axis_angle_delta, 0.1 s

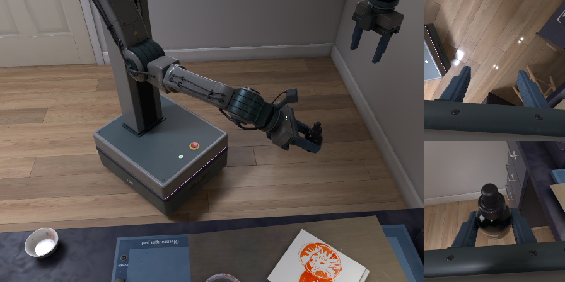R 804 -146 120, 63 55 -55, 66 -75 1, 44. L 783 120 241, 0 -2 -100, 96 -29 0, 66. Camera 1050 -802 793, -46 52 -72, 75 66 -1

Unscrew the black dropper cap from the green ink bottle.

right position: -0.4 6.5 1.3; rotation: 0.00 0.00 1.00 17.0; gripper: 3.4
left position: 0.6 -2.6 0.1; rotation: 0.00 -0.03 -1.00 23.0; gripper: 6.1
